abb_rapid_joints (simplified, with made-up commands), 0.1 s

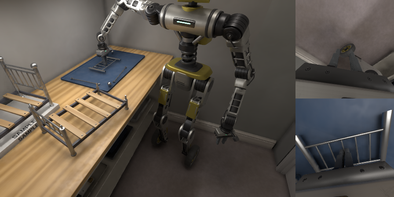R joints 54 106 -108 85 -68 39 42, 143 -633 826, 0 0 -100, 97 26 0, 5. L joints -33 18 -2 64 -153 32 -147, 50 350 512, 0 0 -100, 71 -71 0, 30. Torso joints 469. Base. Camera 906 397 1430, -62 -48 -62, -62 79 0
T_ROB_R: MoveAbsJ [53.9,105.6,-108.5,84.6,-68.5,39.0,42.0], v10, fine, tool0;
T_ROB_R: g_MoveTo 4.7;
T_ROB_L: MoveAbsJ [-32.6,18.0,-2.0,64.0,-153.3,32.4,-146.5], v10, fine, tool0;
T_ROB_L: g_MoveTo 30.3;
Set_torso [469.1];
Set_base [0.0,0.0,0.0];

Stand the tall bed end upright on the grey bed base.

T_ROB_R: MoveAbsJ [53.8,113.5,-102.1,92.0,-71.9,41.7,47.7], v400, fine, tool0;
T_ROB_R: g_MoveTo 0.3;
T_ROB_L: MoveAbsJ [-32.6,18.0,-2.0,64.0,-153.2,32.4,-146.6], v10, fine, tool0;
